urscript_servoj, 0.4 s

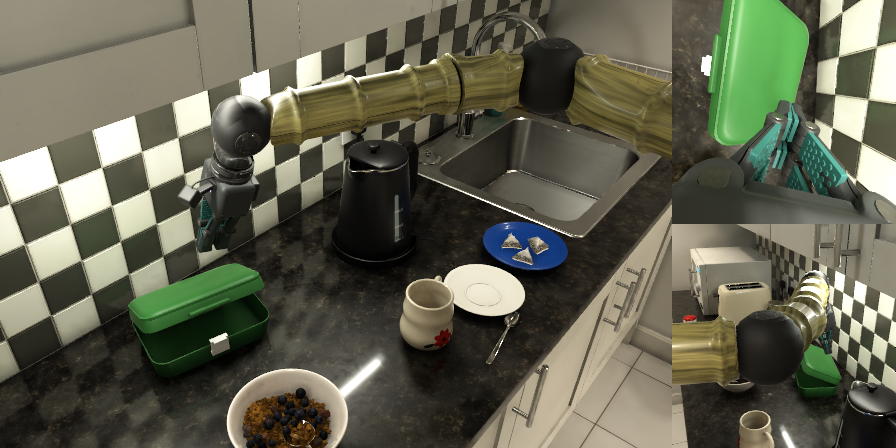R joints 93 62 83 78 80 72 -10, 888 -599 171, 30 -13 -95, 44 -86 25, 0. Torso joints 773. Camera 724 210 751, -4 -82 -56, -100 5 0
servoj([1.6215, 1.0798, 1.4546, 1.3575, 1.3928, 1.2499, -0.1797])
rq_move(255)
set_torso([0.773])

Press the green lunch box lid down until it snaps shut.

servoj([1.6022, 0.9679, 1.4299, 1.2863, 1.5392, 1.3780, -0.1955])
